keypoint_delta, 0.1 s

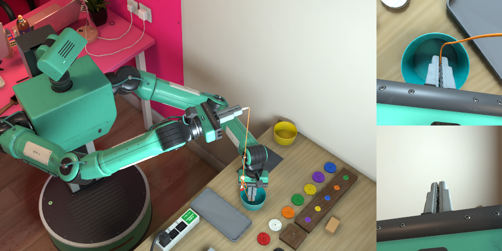R 125 1038 914, 93 -10 36, 36 0 -93, 2. L 221 1615 967, -1 96 -29, -100 1 7, 3. Camera 2396, -1 77 64, 100 2 0

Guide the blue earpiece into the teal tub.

R500505502501502496498502504 L501505497504502509495503510
